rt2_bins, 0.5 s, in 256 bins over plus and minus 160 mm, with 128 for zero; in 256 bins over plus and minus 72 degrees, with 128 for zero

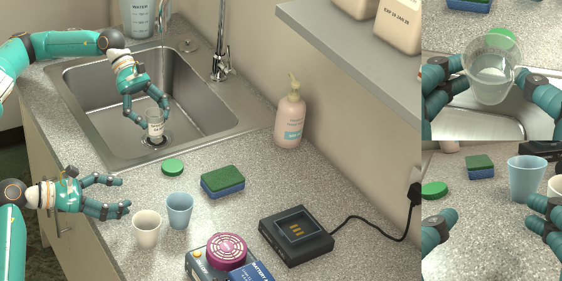R 423 130 974, 83 52 -21, 54 -84 1, 65, tips 0 -42 145, 12 41 147, -12 41 147. L 407 397 989, 67 -51 -53, -61 -79 -1, 40, tips 0 29 145, 12 -29 147, -12 -28 146. Camera 859 -858 2015, -18 75 -63, 96 27 5

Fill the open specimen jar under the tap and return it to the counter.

0 128 128 128 128 128 128 122 128 128 128 128 128 128 128 128 128 164 46 122 128 128 116 205 128 128 128 128 128 128 128 128 128
